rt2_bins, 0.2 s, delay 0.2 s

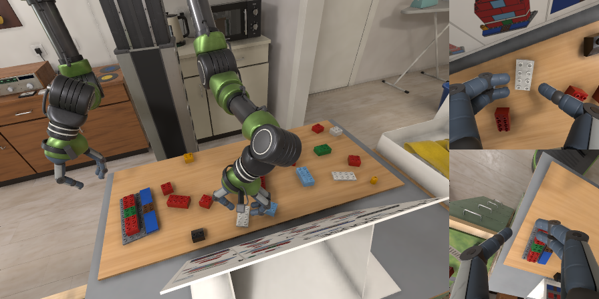R 473 -131 121, 0 0 -100, -61 79 0, 37, tips 0 -28 146, 12 26 146, -12 27 147. L 603 277 45, -1 0 -100, -28 -96 0, 41, tips 0 30 130, 12 -28 131, -12 -28 131. Camera 941 230 547, -76 4 -64, 13 99 -9

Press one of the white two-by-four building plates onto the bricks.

0 128 128 128 128 128 128 179 128 128 128 128 128 128 128 128 128 128 128 114 128 128 121 169 128 128 128 128 128 128 128 128 128
